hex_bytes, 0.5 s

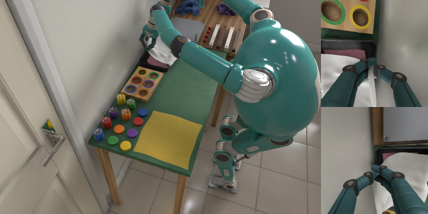R -9 873 1399, -29 95 9, 90 30 -31, 0, tips 0 0 144, 12 1 146, -12 3 146. L -73 900 1210, -28 96 9, -90 -29 32, 0, tips 0 0 143, 12 -4 147, -12 -4 147. Base. Camera 1009, 1 76 65, 100 -1 0

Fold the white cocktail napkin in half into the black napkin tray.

800800800800800800FFF80080080080080080080080080080380B80D800800800FFF800800800800800800800800800800800800
